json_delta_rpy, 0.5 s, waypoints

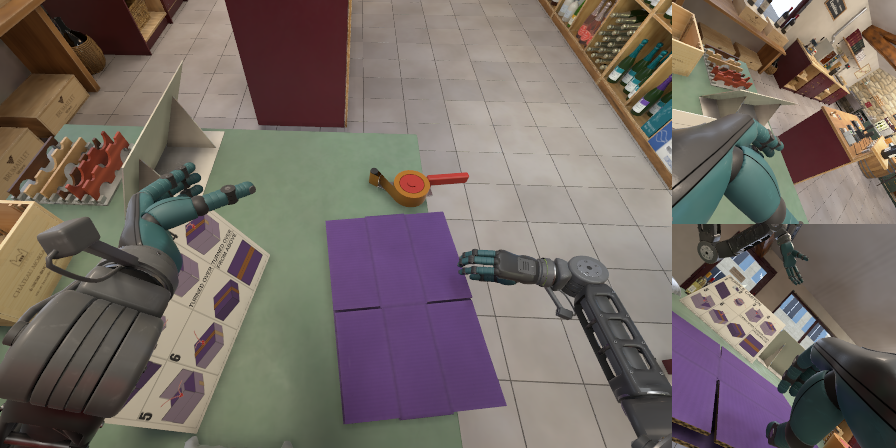R 341 -448 67, 48 48 -73, 39 63 67, 38, tips 15 24 124, 21 74 125, 4 80 125, -12 79 122. L 511 6 461, 48 -85 -22, -79 -53 31, 96, tips 15 12 123, 21 -106 124, 4 -106 125, -13 -107 122. Base. Head -25 58. Camera 222 -29 754, 48 -22 -85, -42 -91 0

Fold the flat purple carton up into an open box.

{"right": {"position": {"x": -2.2, "y": -55.1, "z": -31.8}, "rotation": {"roll": 17.8, "pitch": -10.7, "yaw": -6.9}, "grip": 0.49, "thumb": {"thumb_x": -0.1, "thumb_y": -8.3, "thumb_z": 0.8}, "index": {"index_x": 0.0, "index_y": 4.2, "index_z": 0.1}, "middle": {"middle_x": 0.0, "middle_y": -2.3, "middle_z": 0.1}, "ring": {"ring_x": 0.0, "ring_y": -0.2, "ring_z": 0.0}}, "left": {"position": {"x": 0.3, "y": -0.1, "z": -0.1}, "thumb": {"thumb_x": 0.0, "thumb_y": -0.1, "thumb_z": 0.0}, "index": {"index_x": 0.0, "index_y": 0.1, "index_z": 0.0}, "middle": {"middle_x": 0.0, "middle_y": 0.1, "middle_z": 0.0}}}
